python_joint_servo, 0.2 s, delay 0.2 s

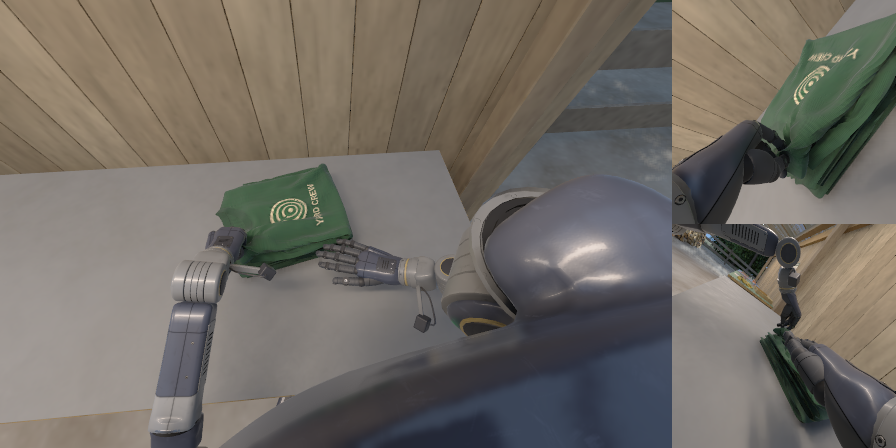R joints -34 -58 31 117 108 -37 -97, 266 -170 82, 34 33 -88, 62 62 47, 28, tips 55 104 74, 26 139 102, 4 153 102, -17 145 97, -40 123 85. L joints 48 8 -79 110 -6 -67 3, 452 55 100, 20 11 -97, -88 45 -13, 0, tips 16 -56 120, 20 -67 126, 5 -39 120, -13 -51 121, -27 -53 109. Torso joints 641. Base. Head -28 58. Camera 92 -33 688, 47 -25 -85, -47 -88 0
right.servo_j([-0.586, -1.010, 0.537, 2.045, 1.883, -0.648, -1.701])
right.gripper.move(0.028)
right.move_thumb(0.055, 0.104, 0.074)
right.move_index(0.026, 0.139, 0.102)
right.move_middle(0.004, 0.153, 0.102)
right.move_ring(-0.017, 0.145, 0.097)
right.move_little(-0.040, 0.123, 0.085)
left.servo_j([0.843, 0.131, -1.374, 1.914, -0.108, -1.173, 0.058])
left.gripper.move(0.000)
left.move_thumb(0.016, -0.056, 0.120)
left.move_index(0.020, -0.067, 0.126)
left.move_middle(0.005, -0.039, 0.120)
left.move_ring(-0.013, -0.051, 0.121)
left.move_little(-0.027, -0.053, 0.109)
torso.move(0.641)
base.move(0.000, 0.000, 0.000)
head.move(-0.489, 1.014)

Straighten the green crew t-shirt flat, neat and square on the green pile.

right.move_thumb(0.056, 0.104, 0.074)
right.move_index(0.026, 0.144, 0.097)
right.move_middle(0.004, 0.153, 0.103)
right.move_little(-0.040, 0.122, 0.085)
left.servo_j([0.889, 0.046, -1.392, 1.926, -0.181, -1.177, 0.025])
left.move_thumb(0.020, -0.079, 0.105)
left.move_index(0.020, -0.046, 0.118)
left.move_middle(0.006, -0.038, 0.119)
left.move_ring(-0.013, -0.052, 0.121)
head.move(-0.488, 1.014)
